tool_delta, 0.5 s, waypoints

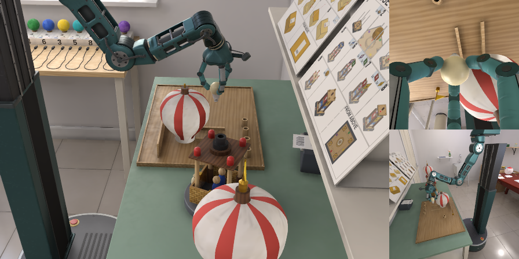R 79 665 1288, 0 100 0, -70 0 -72, 38, tips 0 -26 152, 24 14 152, -24 14 152. Base. Camera 838, 0 54 84, 100 -1 0

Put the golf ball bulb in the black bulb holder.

R629622429500501496486t500508497i490494496m509495497 B500500500
